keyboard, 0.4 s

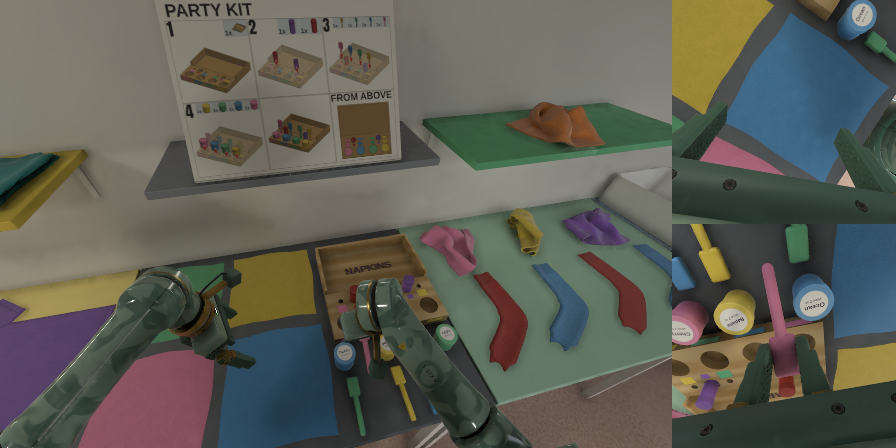R 63 582 284, -5 97 25, -97 1 -23, 25. L -198 538 255, 29 94 18, 53 -1 -85, 110. Base. Head -12 42. Camera 709, 0 67 74, 100 0 0

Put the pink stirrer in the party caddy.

R> a13 r18 w28 i14 e1 j4 x10
